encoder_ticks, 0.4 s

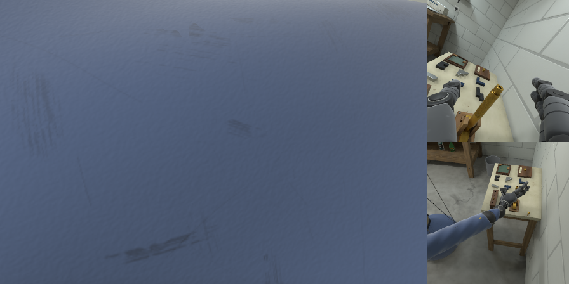R joints 75 54 -99 103 6 17 133, 851 -62 204, 37 92 -14, 83 -26 50, 149, tips 0 -89 178, 15 81 182, -15 83 180. Torso joints 681. Camera 188 -532 509, 74 54 -40, 56 -83 -7
2904,2660,919,3222,2114,2246,3559,149,0,-89,178,15,81,182,-15,83,180,681

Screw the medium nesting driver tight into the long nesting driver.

2938,2664,929,3238,2023,2220,3461,136,0,-79,177,15,78,178,-15,78,178,680
